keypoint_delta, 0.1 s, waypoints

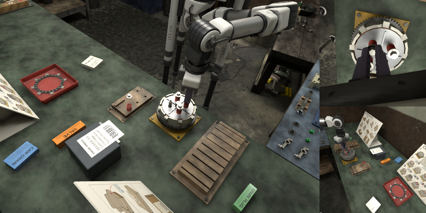R 129 491 490, 0 100 0, -29 0 -96, 11. Base. Camera 610, 5 74 67, 100 -7 0

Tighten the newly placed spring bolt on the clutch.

R500500500497500490503500511 B500500500
